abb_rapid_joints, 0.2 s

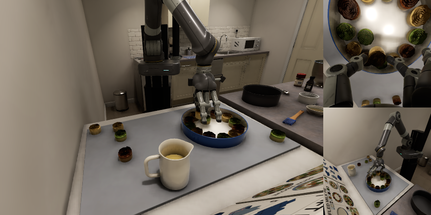R joints -9 38 27 105 -38 48 25, 534 273 111, 3 1 -100, 98 21 3, 46, tips 0 -36 175, 30 113 166, 0 33 178, -30 113 166. Torso joints 859. Base. Camera 1183 153 435, -90 -9 -43, -8 100 -4
MoveAbsJ [-8.8,37.7,27.1,104.9,-38.2,48.3,25.1], vmax, fine, tool0;
g_MoveTo 46.1;
Set_thumb [0.0,-36.0,175.4];
Set_index [30.3,112.6,165.8];
Set_middle [0.0,33.3,177.9];
Set_ring [-30.3,112.6,165.7];
Set_torso [859.0];
Set_base [0.0,0.0,0.0];

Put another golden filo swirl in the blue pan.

MoveAbsJ [-9.5,39.1,26.3,104.9,-38.5,46.7,26.1], vmax, fine, tool0;
g_MoveTo 31.2;
Set_thumb [0.0,-34.7,175.4];
Set_index [30.3,112.6,165.7];
Set_middle [0.0,30.4,177.3];
Set_ring [-30.3,112.6,165.6];
Set_base [0.1,0.0,0.0];
